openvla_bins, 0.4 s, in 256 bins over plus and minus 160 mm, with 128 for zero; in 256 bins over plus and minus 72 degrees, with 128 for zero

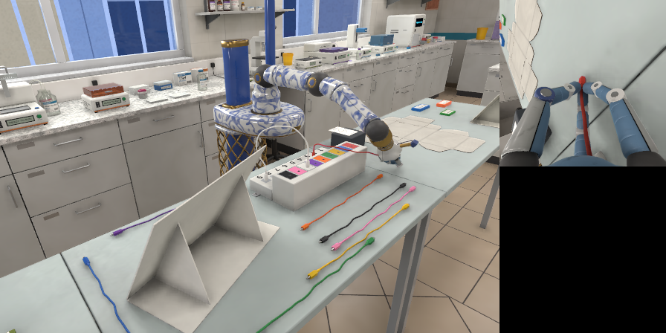R 580 -21 1283, 58 40 71, -50 86 -8, 4, tips 0 -12 147, 8 4 147, -8 4 147. Base. Camera 593, -4 -90 -42

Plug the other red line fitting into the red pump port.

120 97 115 123 126 147 4 128 128 128 128 128 128 128 128 128 128 128 128
